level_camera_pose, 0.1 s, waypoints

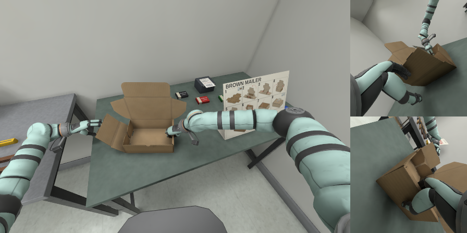R -5 556 367, -1 97 26, -100 -2 6, 4, tips 12 32 102, 18 47 103, 3 49 103. L -360 504 365, 57 78 27, -70 63 -33, 50, tips 13 -8 105, 18 -71 105, 4 -71 105. Base. Head -5 42. Camera 592, 1 74 68, 100 -1 0
R499639342499597526400498506004t500500500i500500500m500500500 L410626341557578527430563467050t500500500i500500500m500500500 B500500500 E500500

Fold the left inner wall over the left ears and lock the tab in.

R499640342499597525400497506000t507529483i499486493m501491496 L422624342565574517429567481056t500502500i500498500m500496500
